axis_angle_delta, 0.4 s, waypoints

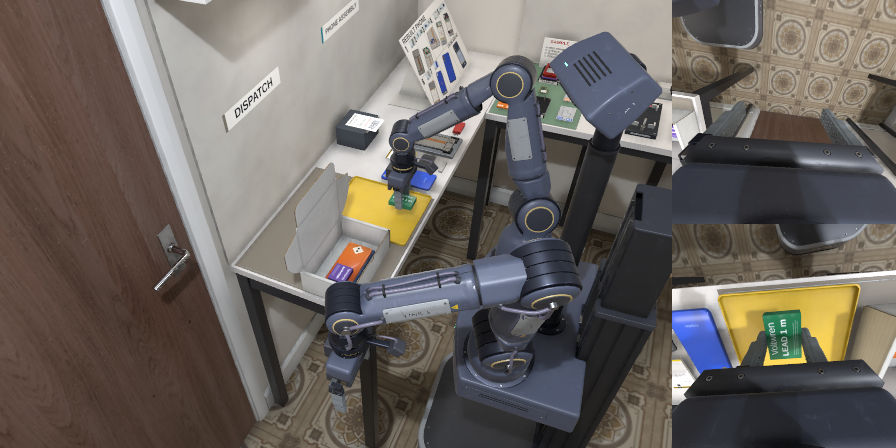R 421 -239 65, 0 0 -100, 6 100 0, 47. L 305 421 195, 0 0 -100, 0 100 0, 110. Base. Camera 60 906 1137, 33 -64 -70, -92 -39 -7

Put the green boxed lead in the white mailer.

right position: 4.8 14.6 3.9; rotation: -0.18 0.24 -0.95 0.5; gripper: 4.5
left position: 0.0 0.0 0.0; rotation: -0.08 -1.00 -0.06 0.1
base: 0.0 0.0 0.0
